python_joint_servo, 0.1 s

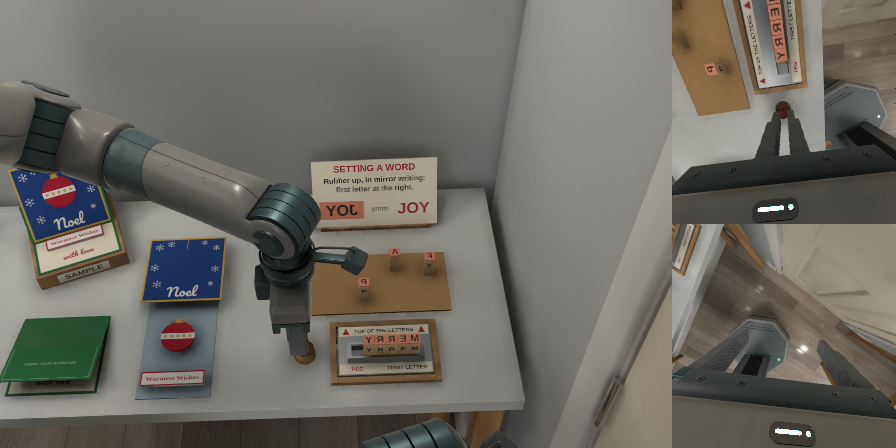R joints 44 41 -64 134 -120 107 -99, 404 -179 228, 0 0 -100, 0 -100 0, 128. L joints 29 38 -60 103 44 -87 27, 478 228 40, 0 0 -100, -44 -90 0, 13. Torso joints 907. Base. Camera 272 -355 1007, 28 59 -76, 89 -46 -3
right.servo_j([0.765, 0.708, -1.113, 2.336, -2.093, 1.872, -1.736])
right.gripper.move(0.128)
left.servo_j([0.513, 0.671, -1.042, 1.804, 0.771, -1.515, 0.476])
left.gripper.move(0.013)
torso.move(0.907)
base.move(0.000, 0.000, 0.000)

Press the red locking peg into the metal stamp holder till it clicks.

right.servo_j([0.765, 0.708, -1.113, 2.337, -2.092, 1.872, -1.736])
left.servo_j([0.524, 0.680, -1.035, 1.839, 0.785, -1.546, 0.489])
left.gripper.move(0.000)
base.move(0.000, 0.000, -0.001)
